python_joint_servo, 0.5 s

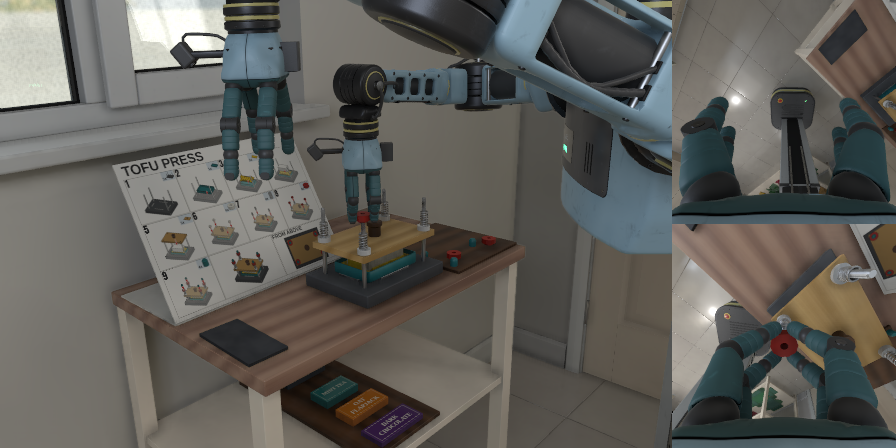R joints 66 69 -65 121 -96 96 -49, 406 -268 168, 0 0 -100, 15 -99 0, 5, tips 19 -10 131, 19 11 131, -19 11 131, -19 -11 131. L joints 118 24 -98 80 -65 98 -34, 495 87 347, 0 0 -100, 0 -100 0, 112, tips 19 66 131, 19 -66 131, -19 -66 131, -19 66 131. Torso joints 689. Base. Camera 335 778 489, 11 -95 -31, -99 -10 -3
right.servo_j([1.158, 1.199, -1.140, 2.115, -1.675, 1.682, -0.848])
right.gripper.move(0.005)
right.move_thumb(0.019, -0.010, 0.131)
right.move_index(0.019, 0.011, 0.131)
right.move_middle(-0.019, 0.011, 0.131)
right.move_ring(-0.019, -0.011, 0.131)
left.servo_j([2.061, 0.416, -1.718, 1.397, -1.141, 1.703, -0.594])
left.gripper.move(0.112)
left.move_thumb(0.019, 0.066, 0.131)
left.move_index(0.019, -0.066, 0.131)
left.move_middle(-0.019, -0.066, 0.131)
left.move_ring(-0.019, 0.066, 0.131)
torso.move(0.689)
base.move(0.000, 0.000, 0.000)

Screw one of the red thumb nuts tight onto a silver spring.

right.servo_j([1.122, 1.201, -1.162, 2.112, -1.715, 1.638, -0.852])
right.gripper.move(0.000)
right.move_thumb(0.019, -0.008, 0.130)
right.move_index(0.019, 0.006, 0.129)
right.move_middle(-0.019, 0.006, 0.129)
right.move_ring(-0.019, -0.006, 0.129)
